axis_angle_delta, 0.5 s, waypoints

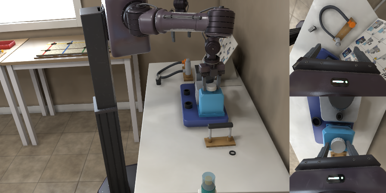R 399 -151 184, 0 0 -100, 99 -12 0, 56. L 422 372 269, 1 0 -100, 94 34 1, 110. Base. Camera -118 -1350 872, 14 86 -49, 98 -20 -8

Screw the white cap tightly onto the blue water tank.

right position: 0.1 0.0 0.0; rotation: -0.12 0.00 -0.99 0.1; gripper: 4.2
left position: 0.0 0.0 0.0
base: 0.0 0.0 0.0
